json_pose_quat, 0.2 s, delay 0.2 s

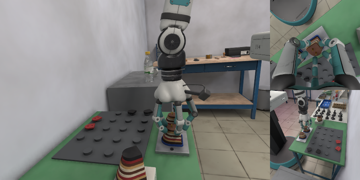R 416 37 59, -1 0 -100, 100 -2 -1, 48, tips 0 -33 147, 30 -10 147, 19 25 147, -19 26 146, -29 -10 146. Base. Camera 417 496 303, 23 -94 -26, -97 -21 -9
{"arm": {"position": [0.416, 0.037, 0.059], "rotation": [0.000, -0.713, -0.701, 0.003], "gripper": 0.048, "thumb": [0.000, -0.033, 0.147], "index": [0.030, -0.010, 0.147], "middle": [0.019, 0.025, 0.147], "ring": [-0.019, 0.026, 0.146], "little": [-0.029, -0.010, 0.146]}, "base": [0.000, 0.000, 0.000]}

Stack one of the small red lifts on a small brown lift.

{"arm": {"position": [0.421, 0.035, 0.097], "rotation": [-0.002, -0.704, -0.710, 0.000], "gripper": 0.051, "index": [0.031, -0.010, 0.147], "middle": [0.020, 0.027, 0.147], "ring": [-0.020, 0.027, 0.146], "little": [-0.032, -0.011, 0.146]}}
